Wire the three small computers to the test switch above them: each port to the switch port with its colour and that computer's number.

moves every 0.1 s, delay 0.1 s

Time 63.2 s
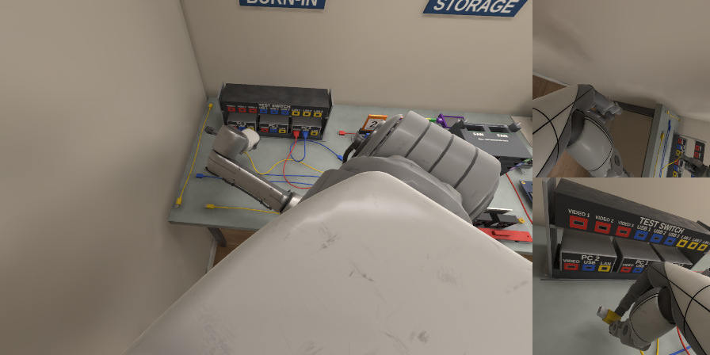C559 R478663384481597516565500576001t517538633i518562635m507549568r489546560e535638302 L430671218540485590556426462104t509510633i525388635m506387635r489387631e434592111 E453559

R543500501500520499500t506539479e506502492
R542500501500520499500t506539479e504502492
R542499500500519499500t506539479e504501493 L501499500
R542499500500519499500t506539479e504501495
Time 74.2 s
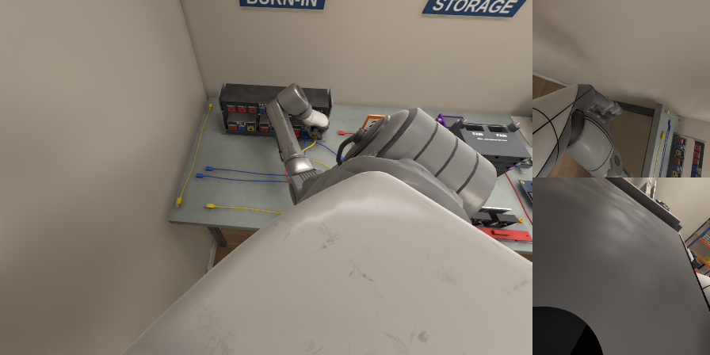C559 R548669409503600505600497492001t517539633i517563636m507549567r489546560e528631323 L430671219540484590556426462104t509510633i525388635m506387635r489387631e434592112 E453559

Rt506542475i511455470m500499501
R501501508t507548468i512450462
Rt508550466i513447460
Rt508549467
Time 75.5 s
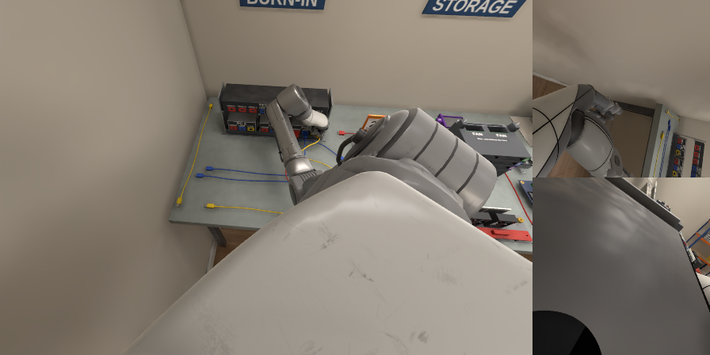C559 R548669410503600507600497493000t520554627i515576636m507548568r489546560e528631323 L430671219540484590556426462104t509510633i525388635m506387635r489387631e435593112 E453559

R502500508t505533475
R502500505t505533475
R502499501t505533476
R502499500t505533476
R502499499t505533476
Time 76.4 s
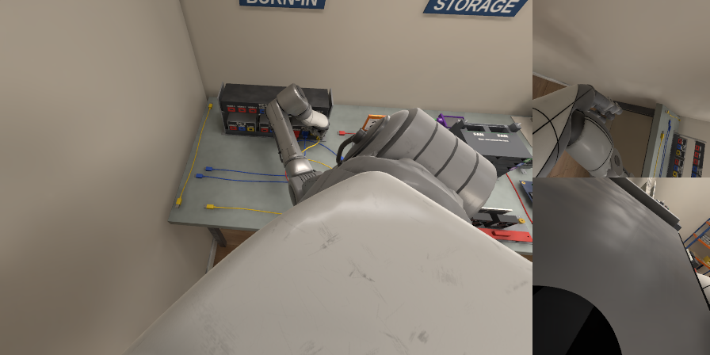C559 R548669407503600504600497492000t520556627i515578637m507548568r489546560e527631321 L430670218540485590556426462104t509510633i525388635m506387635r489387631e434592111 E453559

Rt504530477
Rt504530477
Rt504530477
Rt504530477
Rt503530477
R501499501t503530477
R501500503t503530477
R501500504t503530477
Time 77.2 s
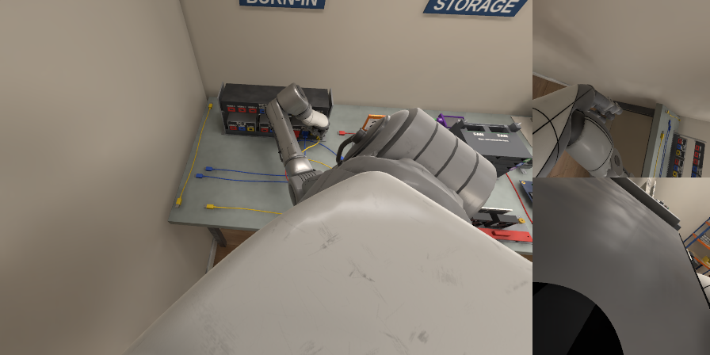C559 R548669407503600503600497492000t520556627i515578636m507548568r489546560e527631321 L430670218540485590556426462104t509510633i525388635m506387635r489387631e434592111 E453559

R501500505t503530477
R502500506t503530477
R502500507t503530477
R502500508t503530477
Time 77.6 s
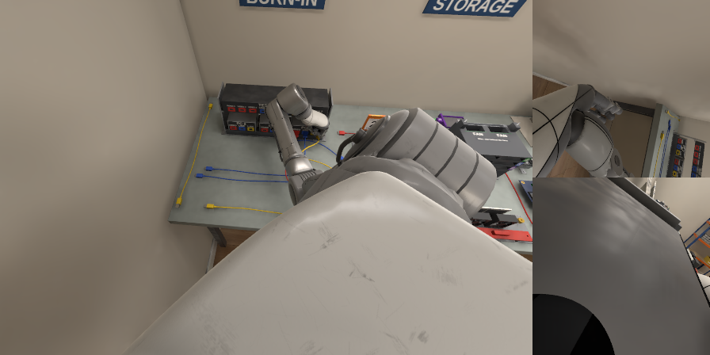C559 R548669409503600505600497492000t520556627i515578636m507548568r489546560e527631322 L430671219540484590556426462104t509510633i525388635m506387635r489387631e434592112 E453559

R502500509t504531476i516432457
Rt504531476
R501500509t504531476
Rt504531476i516432458
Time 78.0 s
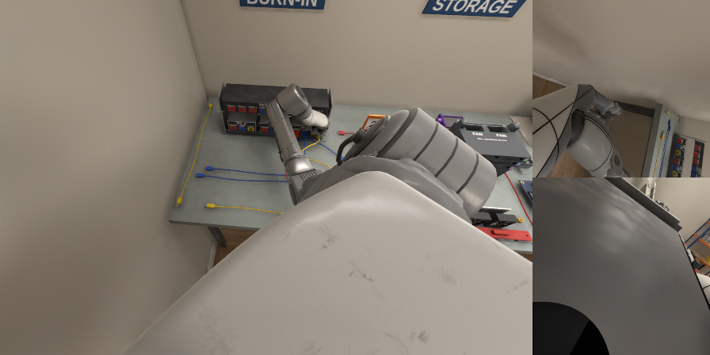C559 R548669410504600506600497492000t520556627i515578636m507548568r489546560e528631323 L430671219540484590556426462104t509510633i525388635m506387635r489387631e434592112 E453559

Rt504531477
Rt503529478i515433460
R501500505t503527481i514435464
R501500501t502521486i511445476
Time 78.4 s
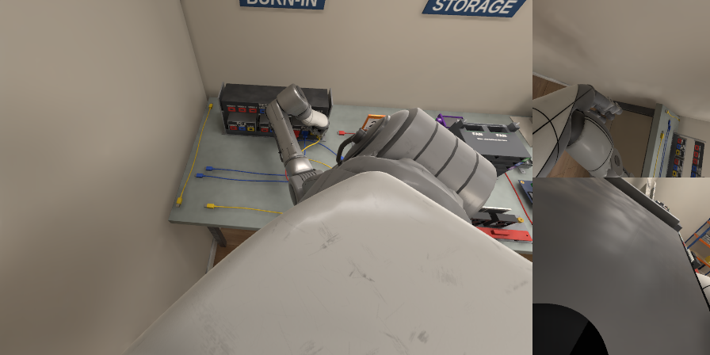C559 R548669410504600506600497492000t520556627i515578636m507548568r489546560e528631323 L430671219540484590556426462104t509510633i525388635m506387635r489387631e435593112 E453559

R501500500t500509496i503477496
R501499500t500501500i500501500
R501498500t501502499
R501497500t501503498i500503499
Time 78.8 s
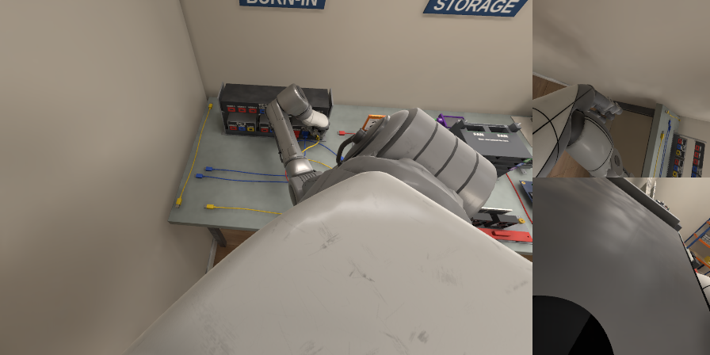C559 R548669408503600505600497492000t519553629i515579637m507548568r489546560e527631321 L430670218540485590556426462104t509510633i525388635m506387635r489387631e434592111 E453559

R501496496
R500496490
R500501487t497487505i502489498m499499512r500497511
R499505487t498496503i504479496m500499509r500497509
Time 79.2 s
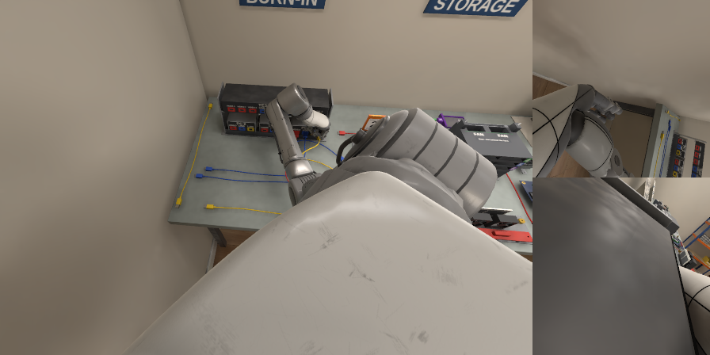C559 R548668405503600504600497492000t520554628i515581636m507548568r489546560e527631319 L430670218540485590556426462104t509510633i525388635m506387635r489387631e434592111 E453559

R500505492t500509496i504473492m500500503r500499504
R501502497t502516493i502486496m500500497r500500497
R501501500t502519492i501488497m500500497
Rt503518492m500500497r500501497
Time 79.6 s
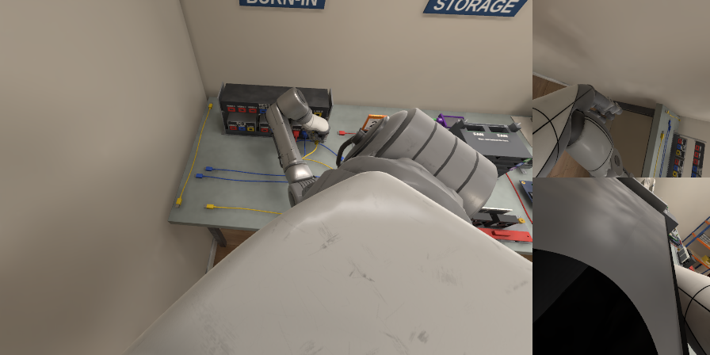C559 R548670402503600503600497492000t518546632i517572635m507547574r489544566e527633317 L430670218540485590556426462104t509510633i525388635m506387635r489387631e434592111 E453559

R501500501t503516493m500500497r500501497
R501499502t502514494i502484496m500500497r500501497
R501499503t502514494m500500497r500501497
R501499504
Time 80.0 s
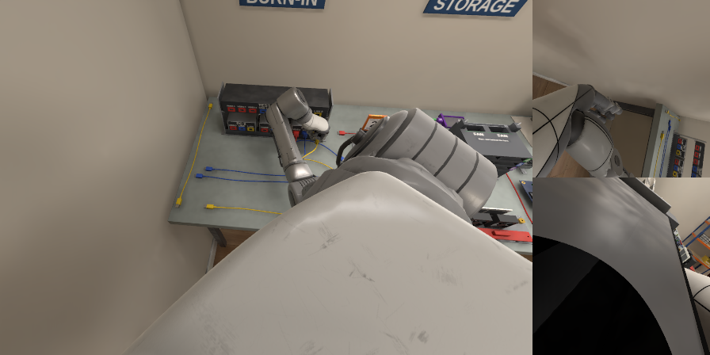C559 R548670403503600503600497492000t519549631i516574636m507547570r489545562e527632317 L430670218540485590556426462104t509510633i525388635m506387635r489387631e434592111 E453559

R501499504m500501498r500501499
R501499504
R501500505
R501500505
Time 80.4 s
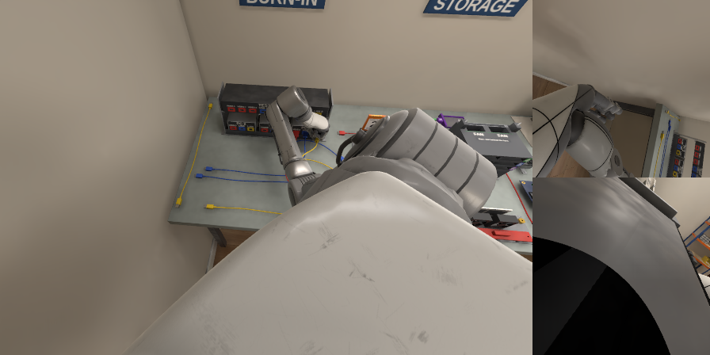C559 R548670405503600503600497492000t519549631i516574636m507548568r489546561e527632319 L430670218540485590556426462104t509510633i525388635m506387635r489387631e434592111 E453559

R501499504t503515493
R501499504
R501499503
Rt504517492i503482495
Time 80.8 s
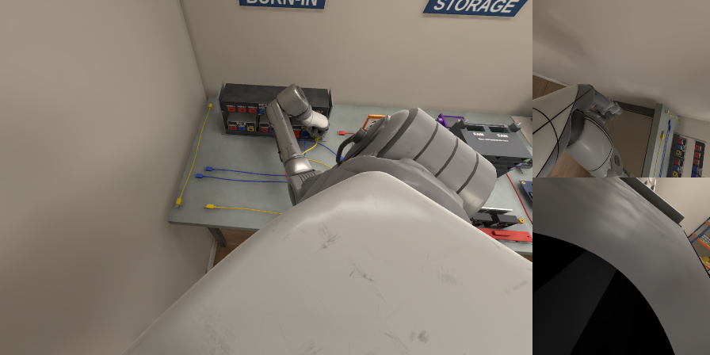C559 R548670407503600503600497492000t519549631i516574636m507548568r489546561e527631321 L430670218540485590556426462104t509510633i525388635m506387635r489387631e434592111 E453559

Rt504521489i504477493
Rt505524486i505473491
Rt506529481i506467487r500501500
R501499498t506532479i506463484
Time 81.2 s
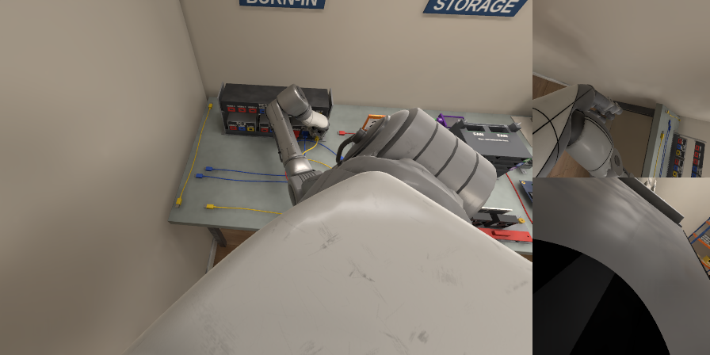C559 R548670408503600504600497492000t519551630i517575636m507548568r489546561e527631321 L430670218540485590556426462104t509510633i525388635m506387635r489387631e434592111 E453559

R501499496t506532478i507460483
R500499493t506529481i507462484
R499499489t505523487i505469489m500501499r500500499
R499498484t504515492i504476493m500501498r500501498
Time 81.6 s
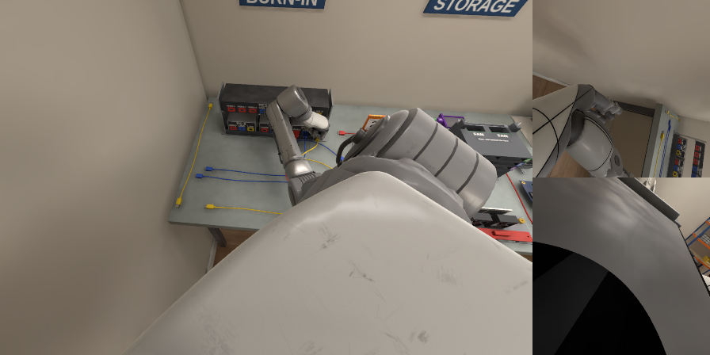C559 R548670405503600503600497492000t519553629i516575636m507548568r489547561e527631320 L430670218540485590556426462104t509510633i525388635m506387635r489387631e434592111 E453559

R499496481t503511494i502482495
R500495479t503512494
R499496480499500500500t504515493i502480495m500500501r500499501e503506484
R500497487t504515493
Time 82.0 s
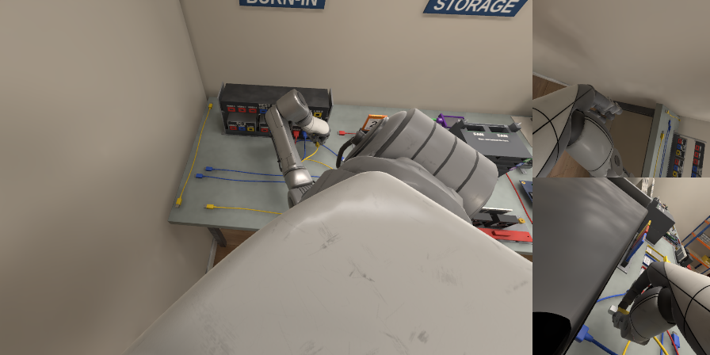C559 R547668397503600503600497492000t519551630i515576636m507549566r489548559e527634313 L430670218540485590556426462104t509510633i525388635m506387635r489387631e434592111 E453559

Rt505519490i504476493
Rt504513493i503482495
R500500500t504512494
R499499499t504512494
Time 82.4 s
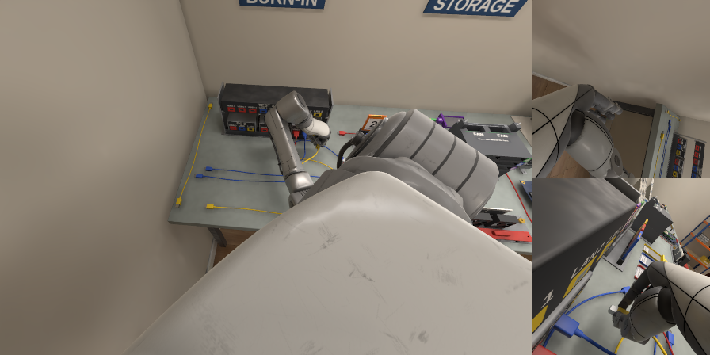C559 R547668395503600502600497492000t519552630i515576636m507549567r489547560e527635311 L430670218540485590556426462104t509510633i525388635m506387635r489387631e434592111 E453559

R494493496501496500500t504513494
R487485492502491499500t504513494
R481478488503486499500t504513494
R476475486503483499500t505515492i503480495
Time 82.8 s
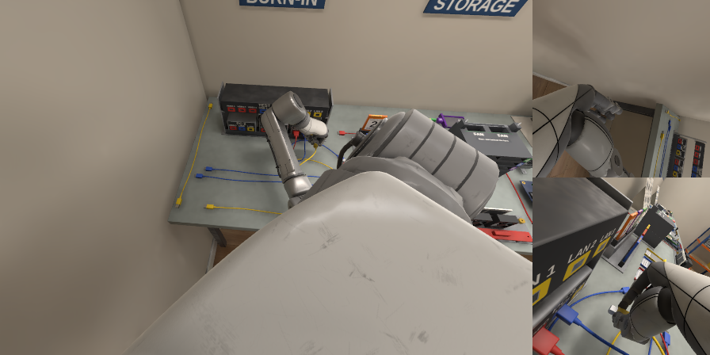C559 R543664393504600505600496501000t519551630i515576636m507549567r489547560e527636308 L430670218540485590556426462104t509510633i525388635m506387635r489387631e434592111 E453559

R471476487503482499500t505519489i504475493
R468480488503482499500t506523486i505471491
R466484491503482499500t506526484i506467488e501503484
R464489493504482500500t506528481i507462485e501502487
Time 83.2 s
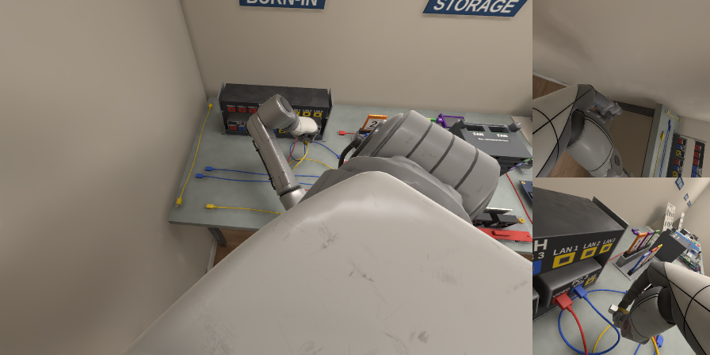C559 R529654388503599511596494528000t519553629i516576636m507549567r489547560e527638299 L430670218540485590556426462104t509510633i525388635m506387635r489387631e434592111 E453559

R462494496504482501500t507530479i507458482e499502488
R462499498503482501500
R461501499503482501500
R461502500504482501500
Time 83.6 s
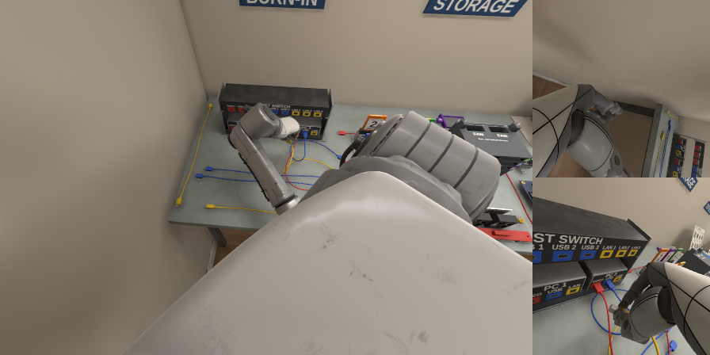C559 R512652387500599517584491553000t520554628i515577636m507549567r489547560e527639294 L430670218540485590556426462104t509510633i525388635m506387635r489387631e434592111 E453559

R462502500504482502500
R462502500504482502500e510501500
R462504500504482502500e522500510
R463507500503482503500e527498517
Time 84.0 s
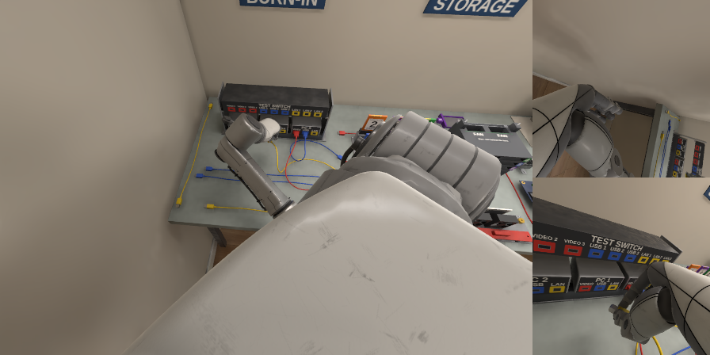C559 R494653387494597522567488573000t520555628i515577636m507549567r489547560e528639292 L430670218540484590556426462104t509510633i525388635m506387635r489387631e434592111 E453559

R464510500503482503500e529497520
R464512499503482503500e528495522
R466515498502482503500e521496516
R467517498502481504500e513497508
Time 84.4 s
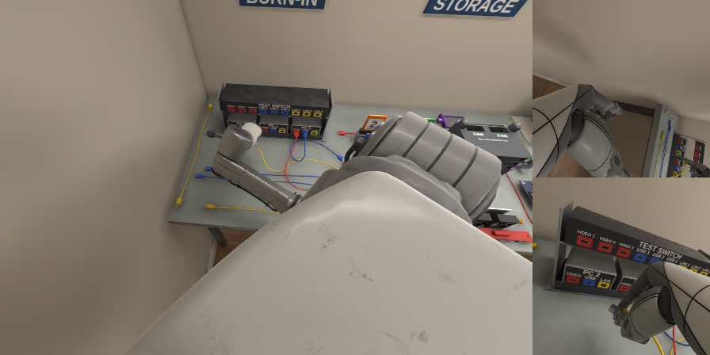C559 R476658386485596523545486588000t520555628i515577636m507549567r489547560e539638300 L430671218540485590556426462104t509510633i525388635m506387635r489387631e434592111 E453559

R468520498503481504500e509498505
R469522498503482504500e508498506
R473524498502483504500
R477526499502483504500
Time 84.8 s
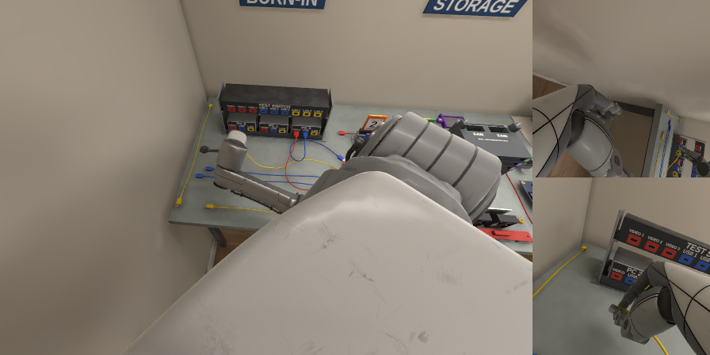C559 R461667385475594521520484597000t520555628i515577636m507549567r489547560e543637303 L430671218540485590556426462104t509510633i525388635m506387635r489387631e434592111 E453559

R485526500501486504500
R493524501501489503500
R499520501501494502500
R502515501500498502500
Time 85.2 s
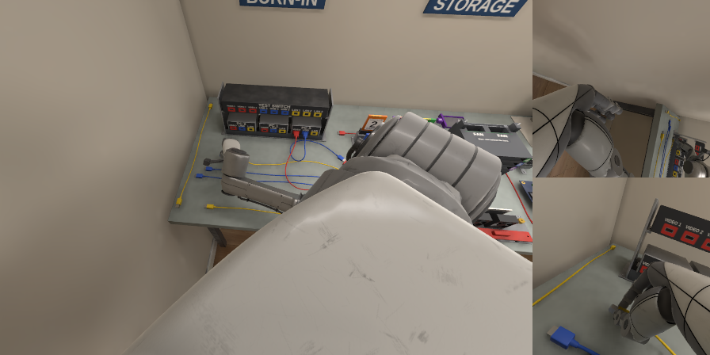C559 R454678385468593517501482598000t520555628i515577636m507549567r489547560e546636305 L430671218540485590556426462104t509510633i525388635m506387635r489387631e434592111 E453559

R502508501t507527482i508460484
Rt506521487i506467489m500500499r500501499
Rt505515492i504475493
Rt504509496i503480495
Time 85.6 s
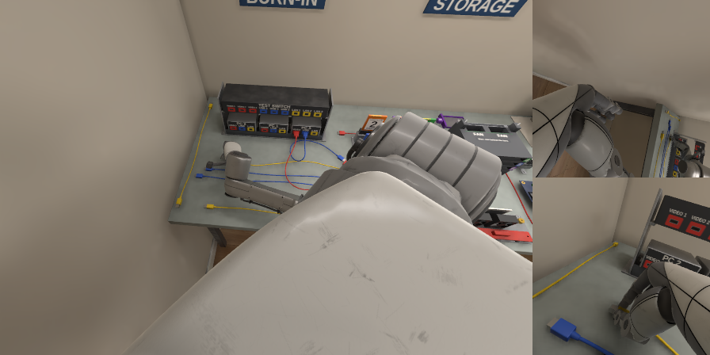C559 R454681385467593517501482598000t520554628i516577636m507549567r489547559e546636305 L430671218540485590556426462104t509510633i525388635m506387635r489387631e434592111 E453559

Rt504509496
Rt504511495m500500501r500499501
Rt504512494
R502499501t504512494i503481495
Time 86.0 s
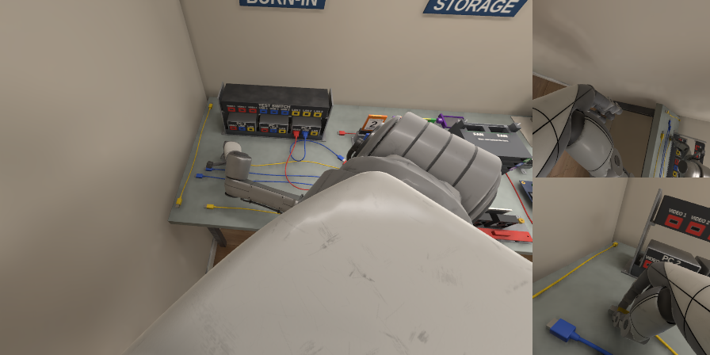C559 R455681385466593517501482598000t519552630i515576636m507549567r489547560e546636305 L430671218540485590556426462104t509510633i525388635m506387635r489387631e434592111 E453559

Rt504512494
Rt504512494
Rt504512494
Rt504512494
Rt502507497i501489498
R500500498t500501500i500499500
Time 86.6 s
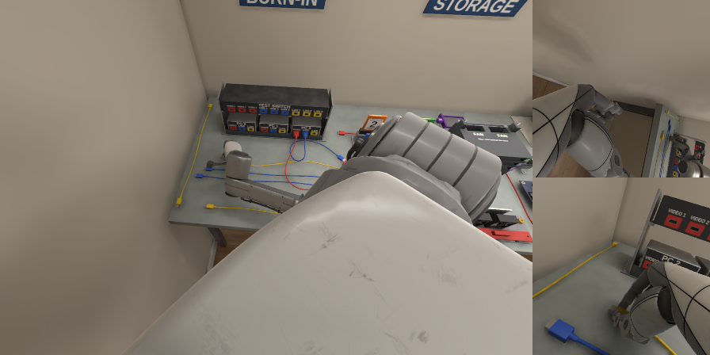C559 R455681385466593517501482598000t519552629i515576636m507549567r489547560e546636305 L430671218540485590556426462104t509510633i525388635m506387635r489387631e434592111 E453559

R500499498t500499500i500501500
R501497499
R501494500t500499500i500500499e502499504
R501491500i500501500e503498505
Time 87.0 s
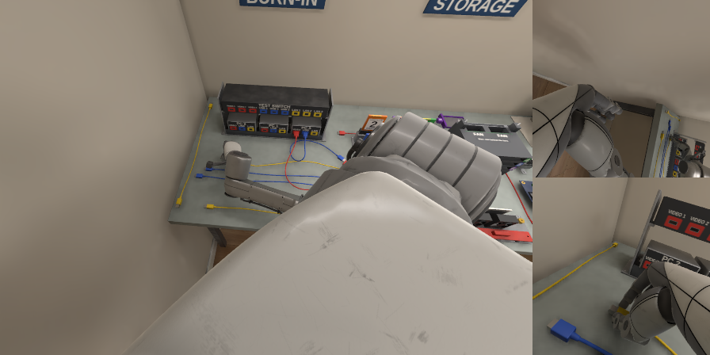C559 R455680385466593517501482598000t519550630i515579636m507549567r489547560e546636305 L430671218540485590556426462104t509510633i525388635m506387635r489387631e434592111 E453559

R504490502498501498500t500501500i500499500
R510490505493504496500t497486504i501497500m500498509r500497508
R514491508489505495500t496482504i501493499m500498513r500497511
R515492508488505495500i501492499
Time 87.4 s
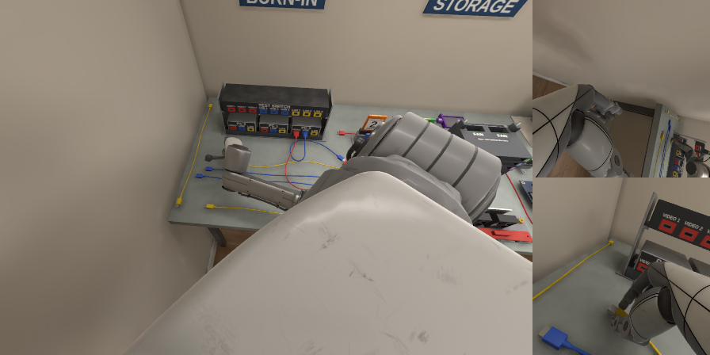C559 R457676386470595512504489599003t517543632i516577636m507547572r489544564e546635308 L430671218540485590556426462104t509510633i525388635m506387635r489387631e434592111 E453559

R513494506490505495500
R507496503t500502499
Rt501511497i502492498m500500497r500500498
Rt500499500i500499500m499500500r500500501
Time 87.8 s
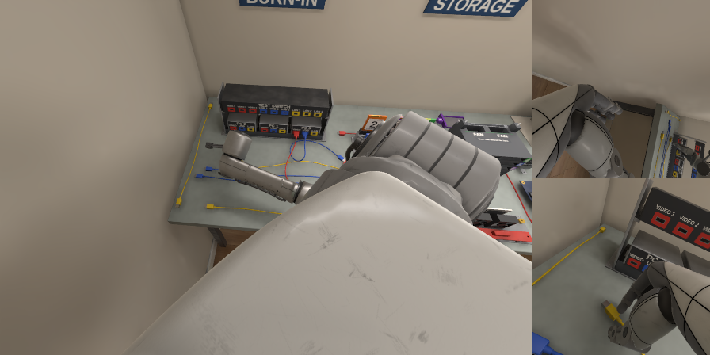C559 R462675388476597502509500600009t516534634i516570635m507547580r489544571e545634312 L430671218540485590556426462104t509510633i525388635m506387635r489387631e434592111 E453559

Rt500503499i501496499r501500500
Rt499493502i499503502m500500502r500500501
Ri499502501
R500499499
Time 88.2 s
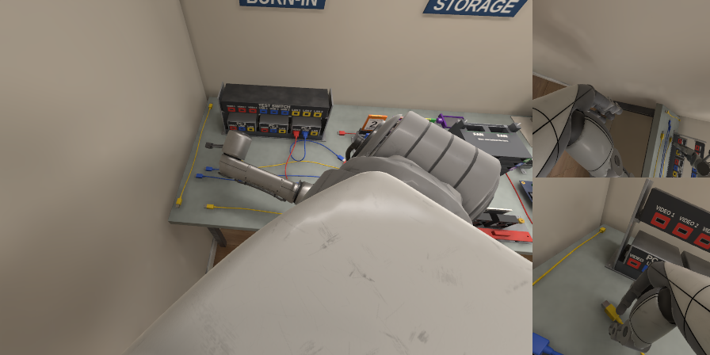C559 R461675388476597502509500600007t516535634i517568635m507547580r490543571e545634312 L430671218540485590556426462104t509510633i525388635m506387635r489387631e434592111 E453559

hold
hold
hold
R503500501500506500500
R505500502500512500500
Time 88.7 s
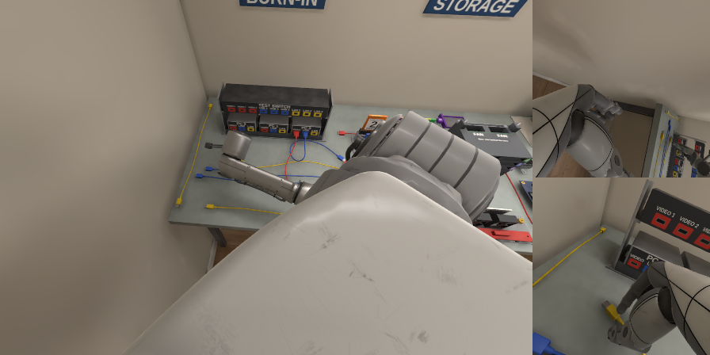C559 R461674388476597502509500600010t515532634i516570635m507547580r489543571e544634312 L430671218540485590556426462104t509510633i525388635m506387635r489387631e434592111 E453559

R505500503500514500500
R504501503500514500500
R504501503500514500500e486502497
R505501503500514500500e486501498
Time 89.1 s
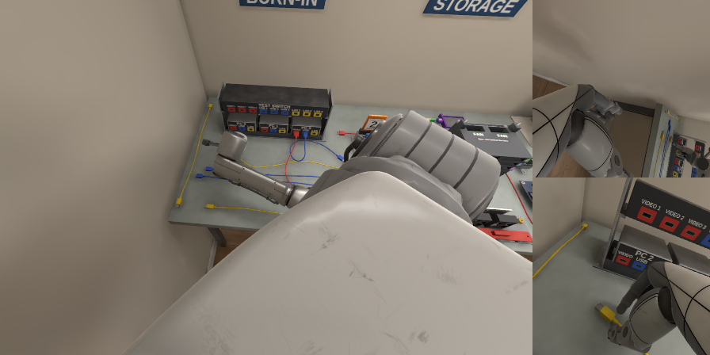C559 R463675389477597507528500596010t515532634i516570635m507547580r489543571e538636309 L430671218540485590556426462104t509510633i525388635m506387635r489387631e434592111 E453559

R505500503500514500500e485501498
R503500503500513500500
R497503505500508499500
R491507506
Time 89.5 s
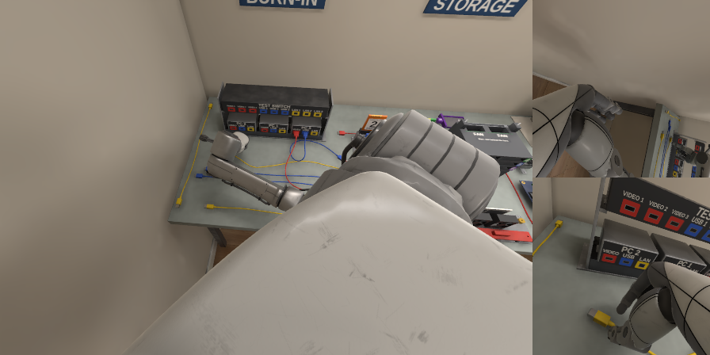C559 R464675391478597511548501588010t515532634i516570635m507547580r489543571e532636308 L430670218540485590556426462104t509510633i525388635m506387635r489387631e434592111 E453559

R492509505
R497510502
R501507500
R502504500
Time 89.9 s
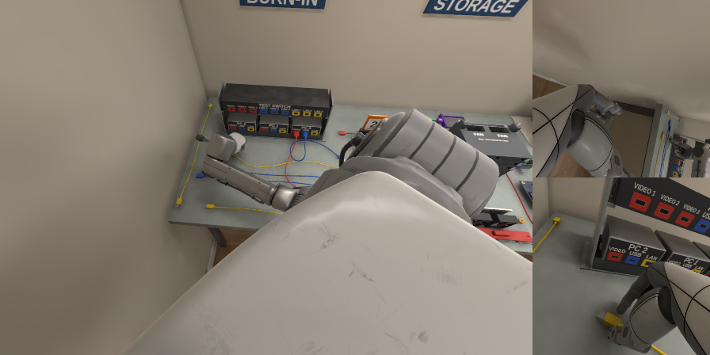C559 R461679393480597512550500587010t515532634i516570635m507547580r489543571e528635309 L430670218540485590556426462104t509510633i525388635m506387635r489387631e435592111 E453559

hold
hold
Rt500503500i500498500
Rt501506500i500495500
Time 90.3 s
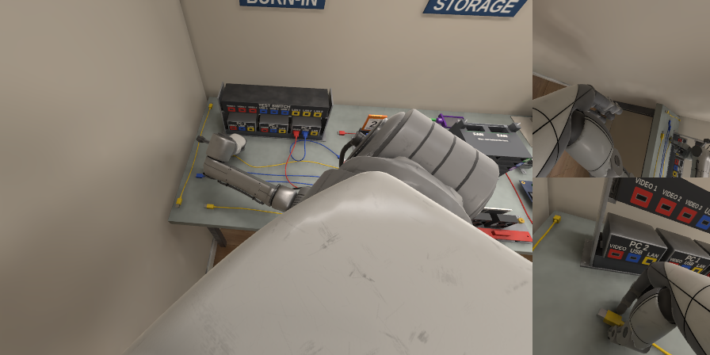C559 R461680393479597512550500587010t515532634i516570635m507547580r489543571e528635310 L430671218540485590556426462104t509510633i525388635m506387635r489387631e434592111 E453559

hold
Rt501507500i500495500
Rt501506500i501495500
Rt500503499i500498499
